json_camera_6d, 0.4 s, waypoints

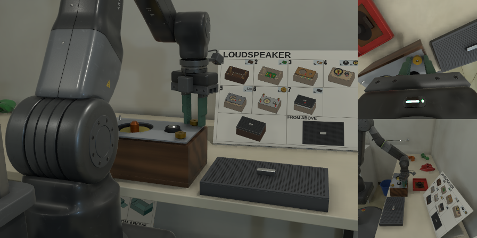R 39 3 987, 2 97 26, 77 15 -62, 34. Base. Camera 381, -1 -97 -26
{"arm": {"position": [0.039, 0.003, 0.987], "rotation": [0.640, -0.211, 0.739, 0.768, 0.153, -0.622], "gripper": 0.034}, "base": [0.000, 0.000, 0.000]}

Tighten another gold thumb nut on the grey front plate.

{"arm": {"position": [0.040, 0.002, 0.988], "rotation": [-0.196, -0.254, 0.947, 0.981, -0.065, 0.185], "gripper": 0.034}, "base": [0.000, 0.000, 0.000]}
